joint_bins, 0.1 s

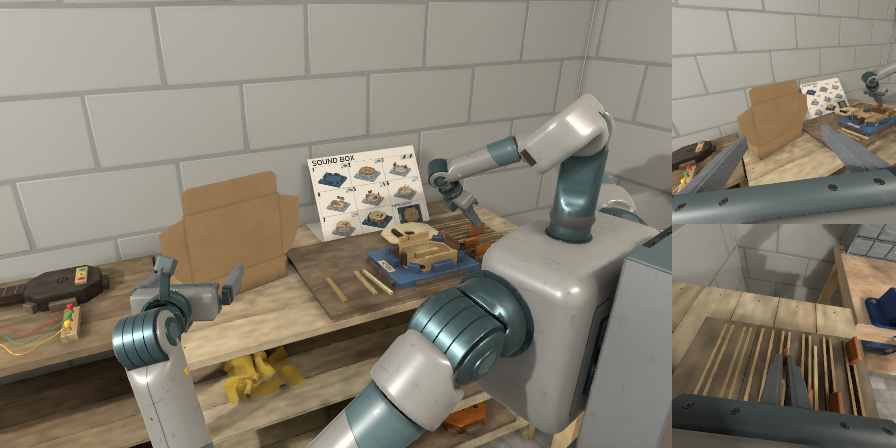R joints 112 48 -129 94 -99 100 145, 592 -532 82, -16 -62 -77, -97 24 0, 7. L joints 13 45 44 124 -82 81 -14, 511 434 288, 77 -61 -17, -62 -79 3, 128. Torso joints 614. Base. Camera -262 704 737, 72 -55 -41, -61 -79 -2

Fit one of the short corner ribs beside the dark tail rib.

134 128 129 136 128 131 127 0 128 128 128 128 128 128 128 255 128 128 128 128
